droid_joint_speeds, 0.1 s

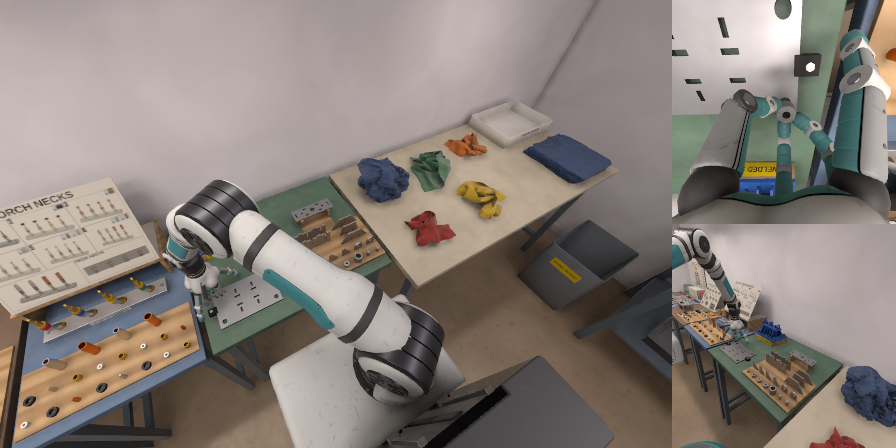R joints -33 61 83 0 37 -1, 563 330 846, 0 -1 -100, 82 57 -1, 18, tips 0 -18 146, 90 -29 145, 11 15 145, -8 12 145, -90 -29 145. Torso joints 793. Base. Camera 10 154 1733, 54 -30 -79, -48 -88 0

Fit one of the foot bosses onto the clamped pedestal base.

[0.00, 0.01, -0.01, 0.00, -0.01, 0.00, 0.98, 0.000, 0.000, 0.000, 0.011, -0.001, -0.011, 0.010, -0.003, 0.007, -0.010, 0.009, 0.009, -0.011, -0.001, -0.011, 0.000, 0.000, 0.000, 0.00]
